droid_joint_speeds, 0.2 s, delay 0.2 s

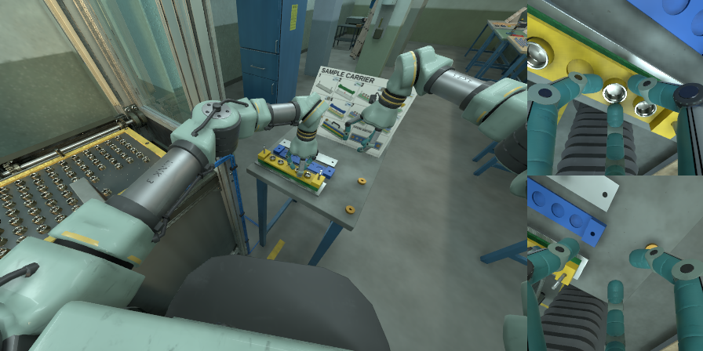R joints 100 32 -97 61 -110 104 -65, 641 -248 159, 6 13 -99, -48 -86 -15, 48, tips 0 -47 147, 21 12 146, -21 13 146. L joints 93 -6 -103 50 -110 98 -34, 591 -56 56, 0 0 -100, 52 -85 0, 29, tips 0 23 146, 20 -11 146, -19 -11 146. Torso joints 397. Base. Head 8 47. Camera 107 9 531, 67 10 -74, 14 -99 0

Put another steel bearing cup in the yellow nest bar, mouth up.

[0.00, 0.00, 0.00, 0.02, 0.00, 0.00, 0.01, 0.66, 0.000, 0.000, 0.000, 0.000, 0.000, 0.000, 0.000, 0.000, 0.000, 0.39, 0.28, 0.08, 0.59, 0.09, 0.26, 0.30, 0.77, 0.000, -0.008, -0.002, -0.007, 0.002, 0.000, 0.000, 0.000, 0.000, 0.000, 0.000, 0.000, 0.00, 0.00, 0.00]
